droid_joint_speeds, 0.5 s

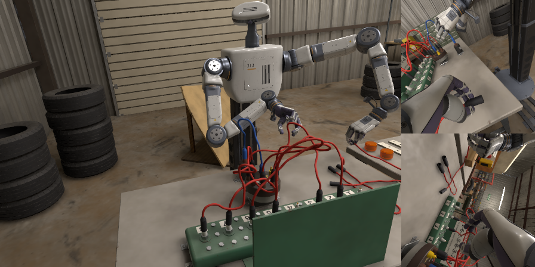R joints 33 12 -81 130 -35 -103 -9, 418 10 214, 74 -52 -42, 57 82 -1, 32, tips 15 24 125, 23 71 126, 7 70 125, -10 40 66, -21 39 60. L joints -63 129 10 91 -6 53 64, 409 358 100, -21 -6 -98, 0 100 -6, 12, tips 13 -33 124, 24 -59 125, 6 -60 125, -10 -43 55, -22 -42 51. Torso joints 820. Base. Camera 1392 -565 674, -91 18 -37, 23 97 -9

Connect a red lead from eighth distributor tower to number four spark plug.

[0.00, -0.06, -0.01, -0.04, -0.01, -0.02, -0.01, 0.67, 0.000, 0.000, 0.000, 0.000, 0.000, 0.000, 0.000, 0.000, 0.000, 0.000, 0.000, 0.000, 0.000, 0.000, 0.000, -0.03, -0.03, 0.01, -0.05, 0.00, 0.04, -0.04, 1.00, -0.002, 0.014, 0.008, 0.001, -0.006, 0.002, 0.001, -0.008, 0.005, 0.000, 0.000, 0.000, 0.000, 0.000, 0.000, 0.000, 0.000, -0.006, -0.003]
